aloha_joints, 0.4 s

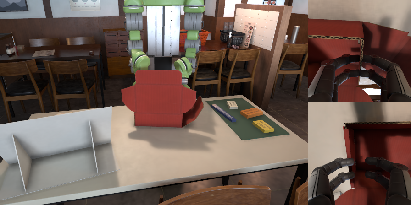R joints -11 10 39 67 120 145 43, 562 -116 72, 9 -2 -100, 2 100 -2, 22, tips 18 -18 126, 18 20 130, -18 20 131, -18 -19 130. L joints -13 -13 52 73 141 106 68, 564 107 48, 42 -1 -91, 2 100 0, 0, tips 19 8 130, 18 -6 130, -18 -6 128, -18 5 127. Torso joints 683. Base. Camera 1633 6 622, -90 -4 -44, -4 100 -1
[-0.230, -0.235, 0.914, 1.271, 2.466, 1.848, 1.185, 0.00, 0.019, 0.008, 0.130, 0.018, -0.006, 0.130, -0.018, -0.006, 0.128, -0.018, 0.005, 0.127, -0.188, 0.175, 0.682, 1.174, 2.089, 2.534, 0.753, 0.17, 0.018, -0.018, 0.126, 0.018, 0.020, 0.130, -0.018, 0.020, 0.131, -0.018, -0.019, 0.130, 0.683, 0.000, 0.000, 0.000]

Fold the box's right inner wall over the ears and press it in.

[-0.232, -0.224, 0.905, 1.252, 2.467, 1.853, 1.186, 0.00, 0.019, 0.009, 0.130, 0.018, -0.007, 0.130, -0.018, -0.007, 0.128, -0.018, 0.006, 0.127, -0.185, 0.174, 0.648, 1.192, 2.127, 2.503, 0.783, 0.21, 0.018, -0.023, 0.135, 0.018, 0.020, 0.129, -0.018, 0.020, 0.131, -0.018, -0.020, 0.132, 0.682, 0.000, 0.000, 0.000]
